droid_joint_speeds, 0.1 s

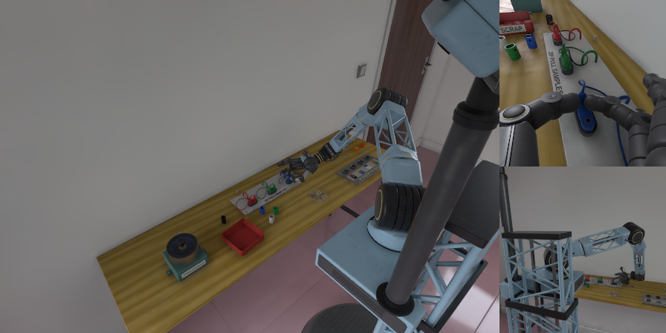R joints 53 73 24 84 42 62 -53, 723 -201 50, 30 86 -42, 94 -33 0, 5, tips 0 -16 159, 30 94 176, 0 12 161, -30 94 176. Torso joints 587. Base. Camera -171 717 1051, 65 -48 -59, -62 -79 -5

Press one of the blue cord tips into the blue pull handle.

[-0.01, -0.02, -0.01, 0.02, -0.01, -0.02, 0.00, 0.95, 0.000, 0.000, 0.000, 0.000, 0.009, -0.005, 0.000, 0.011, 0.001, 0.000, 0.000, 0.000, 0.001, 0.000, 0.000, 0.00]
